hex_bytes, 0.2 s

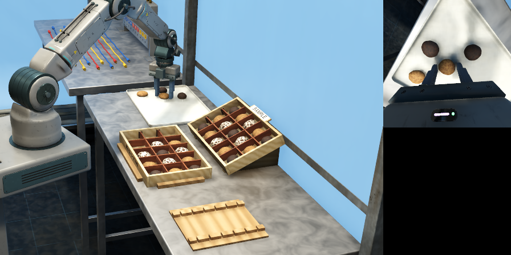R -71 828 2143, 1 100 1, 91 0 -41, 49. Base. Camera 1706, 2 41 91, 100 -4 0

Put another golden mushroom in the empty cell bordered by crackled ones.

7FF800803800800800961800800800
